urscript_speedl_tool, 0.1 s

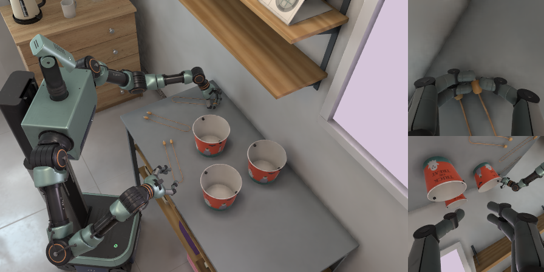R -79 1276 835, 50 48 72, -62 -39 69, 38, tips 0 -28 145, 12 27 146, -12 27 146. L 135 1565 1510, 48 87 -3, -45 22 -87, 7, tips 0 13 129, 12 -9 130, -12 -13 131. Base. Camera 1576, 3 77 63, 100 -4 0

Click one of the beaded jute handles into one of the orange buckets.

speedl(in_tool([0.000, 0.000, 0.000, 0.00, 0.00, 0.00]), a=5) # right
rq_move(178) # right
set_thumb([0.000, 0.000, 0.000]) # right
set_index([0.000, 0.000, 0.000]) # right
set_middle([0.000, 0.000, 0.000]) # right
speedl(in_tool([0.076, -0.037, -0.120, -0.01, 0.04, 0.04]), a=5) # left
rq_move(249) # left
set_thumb([0.000, 0.000, 0.000]) # left
set_index([0.000, 0.000, 0.000]) # left
set_middle([0.000, 0.000, 0.000]) # left
set_base([0.000, 0.000, 0.00])
